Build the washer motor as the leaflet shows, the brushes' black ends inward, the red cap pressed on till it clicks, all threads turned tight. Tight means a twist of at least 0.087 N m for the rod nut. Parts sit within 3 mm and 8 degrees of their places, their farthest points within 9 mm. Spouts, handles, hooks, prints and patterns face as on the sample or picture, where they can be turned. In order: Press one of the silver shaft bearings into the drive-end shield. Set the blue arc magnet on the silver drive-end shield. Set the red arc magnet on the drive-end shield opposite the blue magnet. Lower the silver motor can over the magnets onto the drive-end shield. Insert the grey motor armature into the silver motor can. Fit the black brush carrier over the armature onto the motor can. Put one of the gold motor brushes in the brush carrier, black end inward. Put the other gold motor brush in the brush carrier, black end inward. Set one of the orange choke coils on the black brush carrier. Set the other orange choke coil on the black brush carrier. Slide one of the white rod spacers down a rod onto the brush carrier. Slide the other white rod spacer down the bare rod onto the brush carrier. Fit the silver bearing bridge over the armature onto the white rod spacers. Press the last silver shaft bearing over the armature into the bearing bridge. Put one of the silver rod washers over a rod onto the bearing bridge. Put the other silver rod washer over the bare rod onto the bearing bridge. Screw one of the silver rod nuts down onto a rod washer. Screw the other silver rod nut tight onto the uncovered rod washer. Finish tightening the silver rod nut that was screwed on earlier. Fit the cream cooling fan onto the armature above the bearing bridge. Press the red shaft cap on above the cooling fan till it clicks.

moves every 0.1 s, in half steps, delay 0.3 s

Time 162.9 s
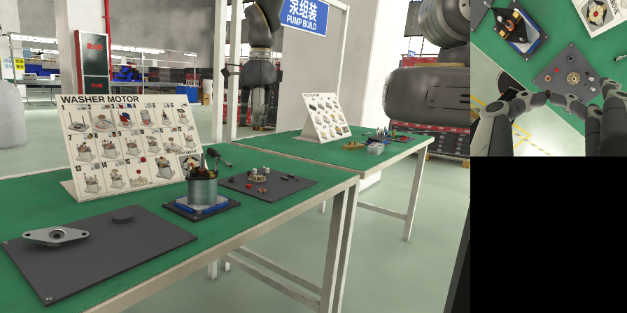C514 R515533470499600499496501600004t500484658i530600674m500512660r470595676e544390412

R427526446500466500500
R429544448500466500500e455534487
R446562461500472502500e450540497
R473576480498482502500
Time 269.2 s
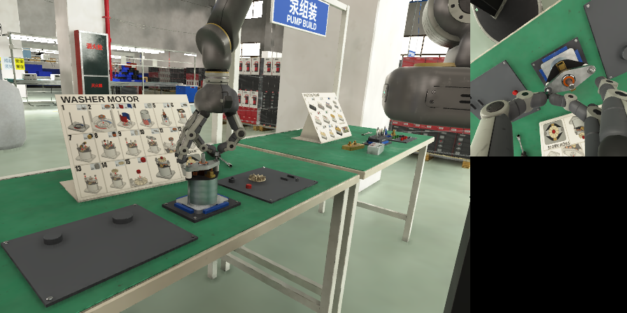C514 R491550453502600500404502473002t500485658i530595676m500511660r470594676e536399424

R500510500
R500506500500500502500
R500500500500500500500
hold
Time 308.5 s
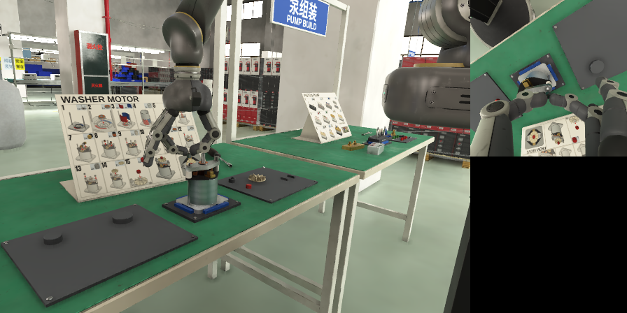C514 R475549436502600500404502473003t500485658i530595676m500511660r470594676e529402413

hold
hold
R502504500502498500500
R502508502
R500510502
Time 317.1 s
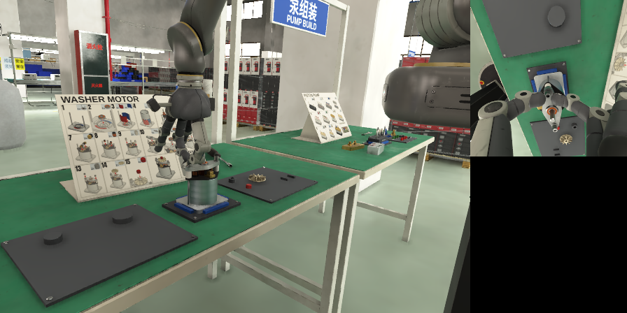C514 R475553437500600501435500576008t500483658i530623659m500514660r470623658e524405401

R500498500500404498500t500505500m500494500
R500500500498434500500t500500499m500498499
R500502500498472500500t500502497i500498502m500495496r500498502
R500502500500526500500t500504496i500493506m500491494r500493506
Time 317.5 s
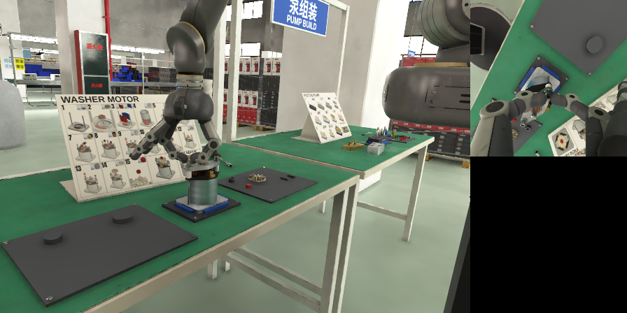C514 R475553436500600501400500506004t500485658i530624657m500512661r470625657e527404410

R502502500500572500500t500506496m500490494
R502500500500596500500i500492506r500492506
R502500502500604500500i500492506r500492506e485506453
R502500502500608500500i500492506r500492506
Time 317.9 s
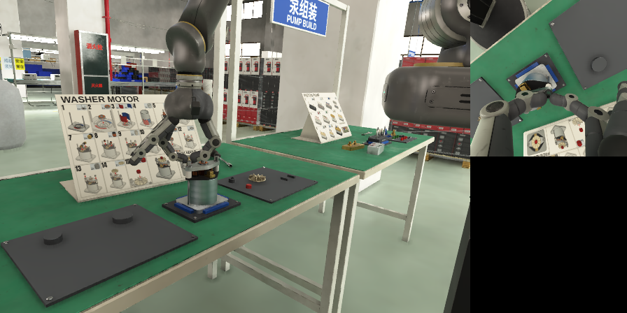C514 R475553436500600500401500484004t500485658i530623659m500512660r470623659e528403413

R502500502500608500500i500492505r500492505
R502500502500606500500i500492505r500492505
R502500502502604500500i500492505r500492505
R502500502502602500500i500492505r500492505
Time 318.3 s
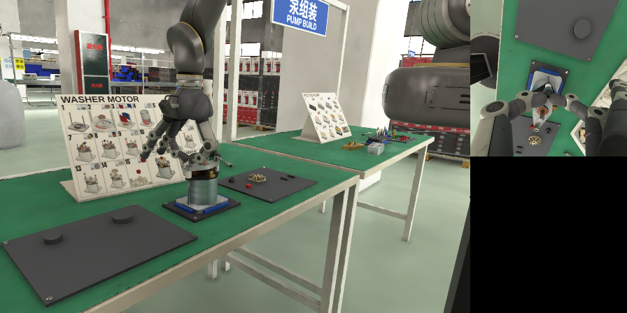C514 R475553437500600500418500558004t500485658i530613666m500512660r470613666e525405404

R502500502500596500500t500505497i500495503m500492496r500495503
R502500502500568500500t500502499i500501499m500497499r500501499
R500500502502528500500t500499500i500505497m500501500r500505497
R500500502502474500500t500498500m500503500
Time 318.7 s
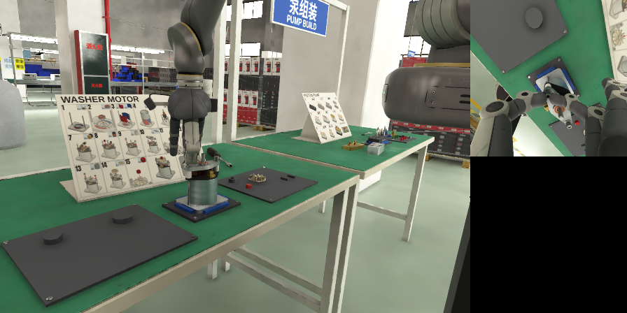C514 R475553437500600500486500599004t500485658i530604672m500512660r470604672e522407394

R500500500500428500500m500503500
R500500500498404500500
R498500500500396500500i500509494r500509494
R498500498500394500500i500513491r500513490
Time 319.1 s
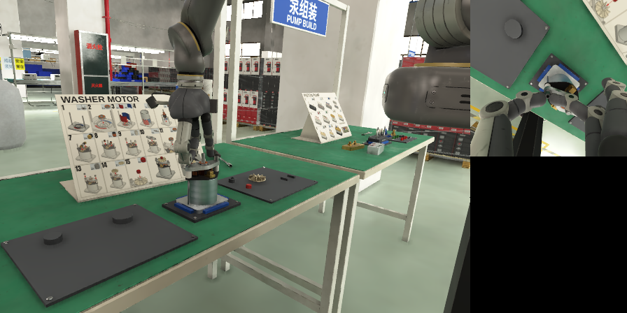C514 R475553437500600501508499600005t500484658i530606671m500512660r470605671e521408391

R500500498500392500500t500501500i500514490r500514490e512490539
R500498500500394500500i500510492r500511492
R500498500500394500500t500505500i500507494m500495500r500507494
R500500498500396498500t500505500r500503497
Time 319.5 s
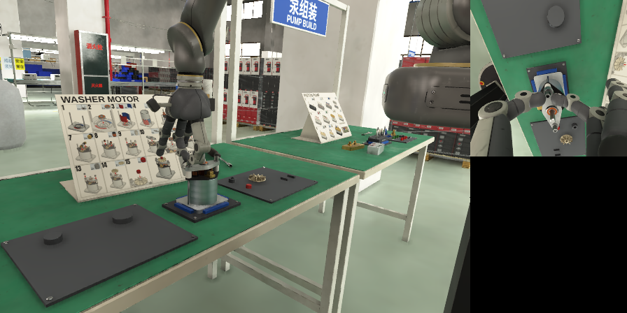C514 R475553437500600501436500577008t500483658i530613666m500514660r470613667e524405402

R500500500500404498500t500505500m500494500
R500500500500434500500t500500499m500499499
R500502498500472500500t500502498i500499501m500495497r500503497
R500502500500526500500t500504496i500493506m500492494r500499501
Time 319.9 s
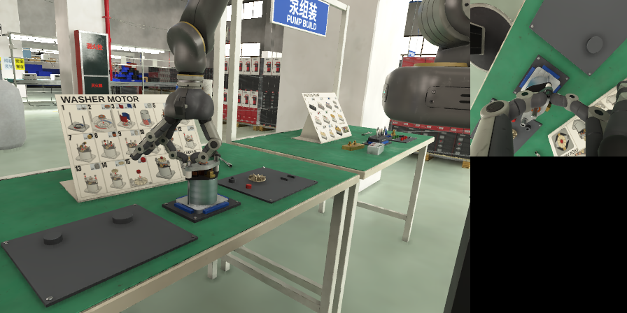C514 R475553437500600501400500506003t500485658i530624658m500512661r470621660e527403410

R500502500498572500500t500506496m500489494r500495504
R502502500498596500500i500492506r500493506
R502500500500604500500i500492506r500492506
R502500500500606500500i500492506r500493505
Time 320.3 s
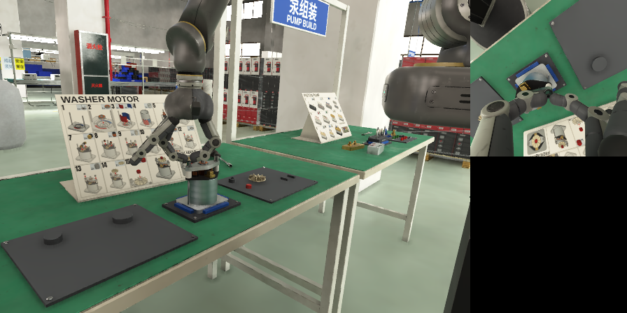C514 R475553437500600501401500484003t500485658i530623658m500512660r470620661e528403413

R502502500500606500500i500492505r500495504
R502502500500606500500i500492505e483514447
R502500502502606500500i500492505m500490495
R500500502502604500500i500492505
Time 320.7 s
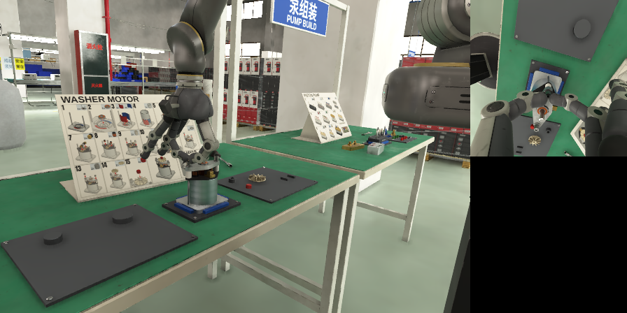C514 R475553437500600500418500558003t500486658i530613666m500511660r470610669e525404405

R500500502500596500500t500505497i500495503m500493496r500499500
R500500502500566500500t500502499i500501499m500497499r500499500
R500502502502528500500t500499500i500505497m500501500
R500502502502474500500t500498500m500503500r500501500
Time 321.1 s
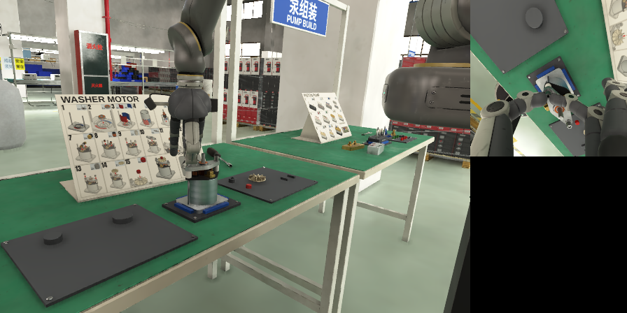C514 R475553437500600500486500599002t500485658i530604672m500511660r470609670e521408394

R500500502500428500500t500497500r500499501
R498500500500404500500r500500501
R500500500500396500500r500499501
R498500498500394500500
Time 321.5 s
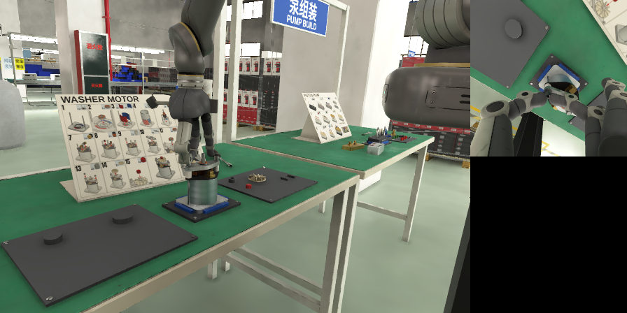C514 R475553437500600501508499600004t500485658i530606671m500512660r470608670e521409391

R498500500500394498500t500501500i500509494m500501500r500510493
R500500500500394498500i500513491r500513490
R500498498498394500500t500505500i500517487m500495500r500516487
R500498498498396500500t500506500
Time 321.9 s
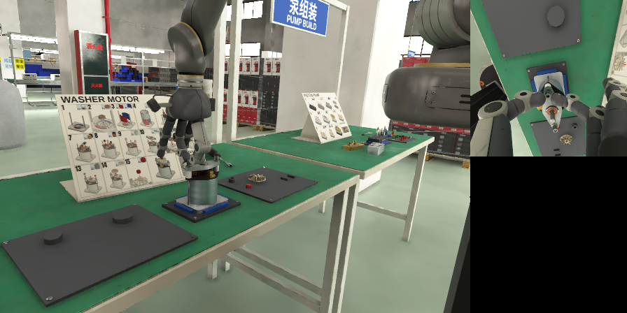C514 R475553437500600501436499577008t500482658i530606670m500514660r470607671e524405401

R500500500500404500500
R500502500500434500500t500500499m500498499
R500502500500472500500t500502497i500498501m500495496r500502498
R500502500500526500500t500503497i500493506m500494496r500499501
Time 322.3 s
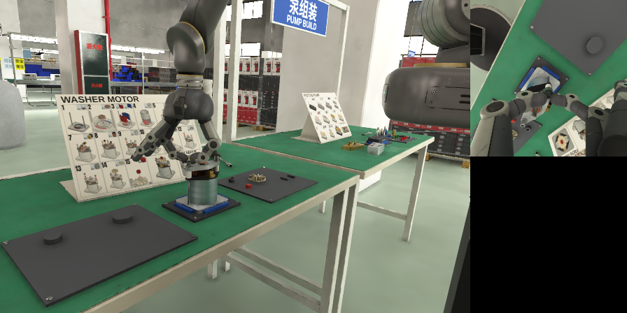C514 R475553436500600500400500506004t500485659i530622659m500512661r470620662e527404411

R502502500500572500500r500497502
R502500502500596500500t500504498i500494505m500494497r500497503e484506457
R502500502500604500500i500492506m500493497r500496503
R502500502500606500500t500505497i500492506m500492496r500493505
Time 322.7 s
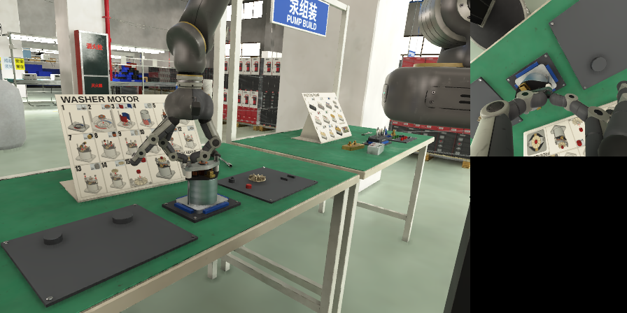C514 R475553436500600500401500485004t500485658i530622659m500512660r470620661e528403413

R502500502500606500500i500492505m500491496r500492506
R502500502500606500500i500492505m500491495r500492505
R500500500500606500500t500506496i500492505m500490495r500492505
R500502500500604500500i500492505r500493504
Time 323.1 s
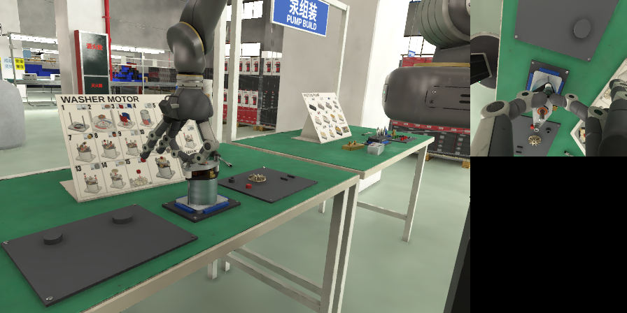C514 R475553437500600500418500558003t500485658i530613666m500512660r470616664e525405404

R500500500502596500500t500505497i500495503m500493496
R500500500502566500500t500502499i500501499m500498499r500501499
R500500502500534500500t500499500i500505497m500501500r500504498
R500500502500514500500t500498500m500503500
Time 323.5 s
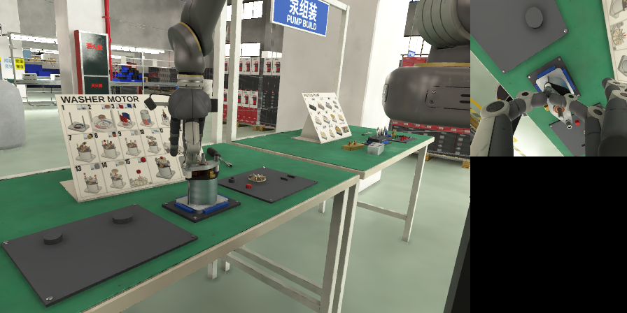C514 R475553437500600500486500599003t500485658i530604672m500511660r470606671e521407395

Rt500497500
Rt500498500
Rt500499500i500506496m500502500r500504497
R500500500500492500500i500511492r500510493
